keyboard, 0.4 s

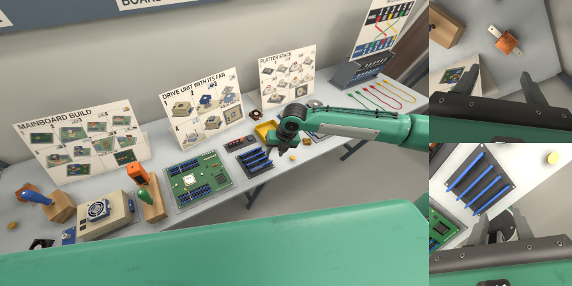R 251 586 373, 0 100 0, 100 0 -8, 42. L -792 527 261, 0 100 -1, -97 1 23, 72. Base. Camera 1582, 0 81 59, 100 0 0

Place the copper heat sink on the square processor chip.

L> a20 f77 s8 i1 q34
